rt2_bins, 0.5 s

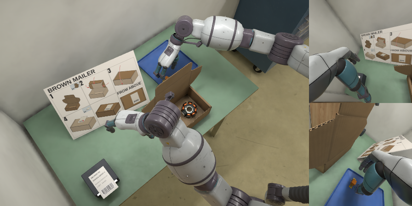R 793 -462 92, 1 0 -100, 51 86 0, 59, tips 21 18 153, 30 97 155, 6 98 155. L 832 -35 321, 0 0 -100, -100 0 0, 119, tips 21 13 152, 30 -130 154, 6 -130 154. Base. Camera 659 280 1245, 12 -43 -90, -97 -25 -1

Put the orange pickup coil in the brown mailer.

0 129 127 95 128 128 112 155 128 134 128 128 124 128 128 124 128 128 128 128 128 128 128 0 128 128 128 128 128 128 128 128 128 128 128 128
